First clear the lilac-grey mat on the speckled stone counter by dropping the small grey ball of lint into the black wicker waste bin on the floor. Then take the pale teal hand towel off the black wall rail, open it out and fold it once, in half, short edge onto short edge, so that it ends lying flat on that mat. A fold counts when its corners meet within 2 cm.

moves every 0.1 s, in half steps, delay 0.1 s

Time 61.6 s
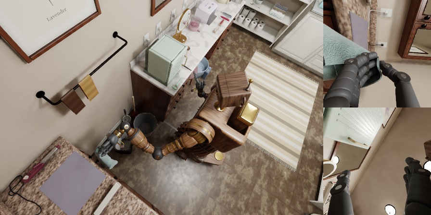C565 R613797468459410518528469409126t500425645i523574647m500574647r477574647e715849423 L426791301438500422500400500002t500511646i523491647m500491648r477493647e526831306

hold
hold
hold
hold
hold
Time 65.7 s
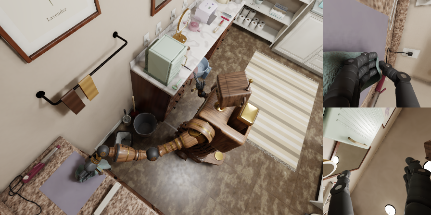C565 R613797468459410518528469409126t500425645i523574647m500574647r477574647e715849423 L398802261440544433471410467002t500511646i523491647m500491647r477494647e514805301

hold
hold
hold
hold
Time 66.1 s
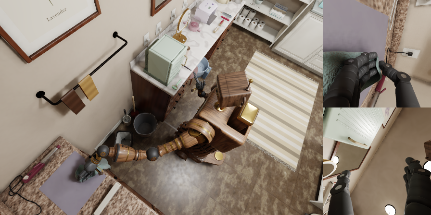C565 R613797468459410518528469409126t500425645i523574647m500574647r477574647e715849423 L398802261440544433471410467002t500511646i523491647m500491647r477494647e514805301

hold
hold
hold
hold
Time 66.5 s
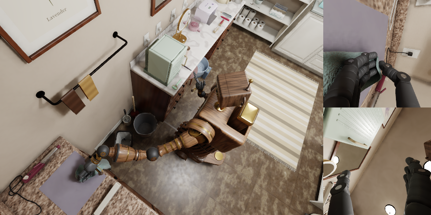C565 R613797468459410518528469409126t500425645i523574647m500574647r477574647e715849423 L398802261440544433471410467002t500511646i523491647m500491647r477494647e514805301

hold
hold
hold
hold
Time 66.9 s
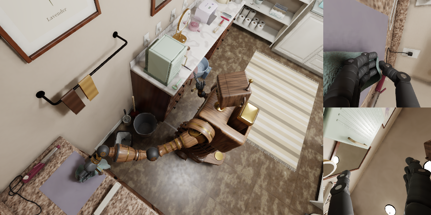C565 R613797468459410518528469409126t500425645i523574647m500574647r477574647e715849423 L398802261440544433471410467002t500511646i523491647m500491647r477494647e514805301

hold
hold
hold
hold
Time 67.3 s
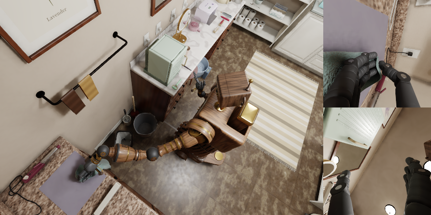C565 R613797468459410518528469409126t500425645i523574647m500574647r477574647e715849423 L398802261440544433471410467002t500511646i523491647m500491647r477494647e514805301

hold
hold
hold
hold
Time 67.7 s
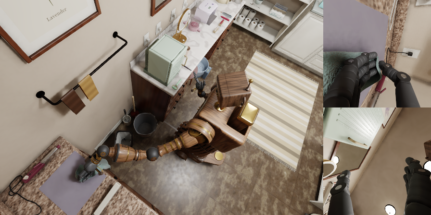C565 R613797468459410518528469409126t500425645i523574647m500574647r477574647e715849423 L398802261440544433471410467002t500511646i523491647m500491647r477494647e514805301

hold
hold
hold
hold
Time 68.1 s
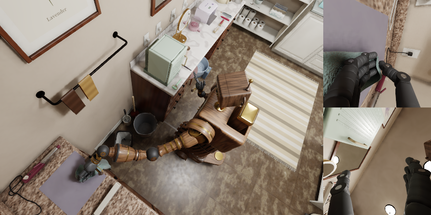C565 R613797468459410518528469409126t500425645i523574647m500574647r477574647e715849423 L398802261440544433471410467002t500511646i523491647m500491647r477494647e514805301

hold
hold
hold
hold
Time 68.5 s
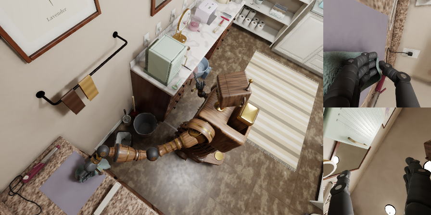C565 R613797468459410518528469409126t500425645i523574647m500574647r477574647e715849423 L398802261440544433471410467002t500511646i523491647m500491647r477494647e514805301

hold
hold
hold
L508488508498498502500
L516472520494496504500
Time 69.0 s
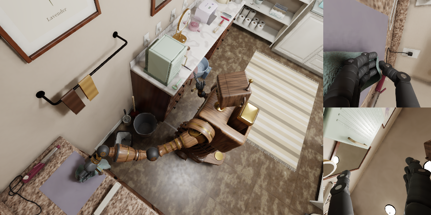C565 R613797468459410518528469409126t500425645i523574647m500574647r477574647e715849423 L398802261440544433471410467002t500511646i523491647m500491647r477494647e514805301

L523456534490494506500
L527446543490494508500
L531442547490494508500
L533440549488494508500m500503499
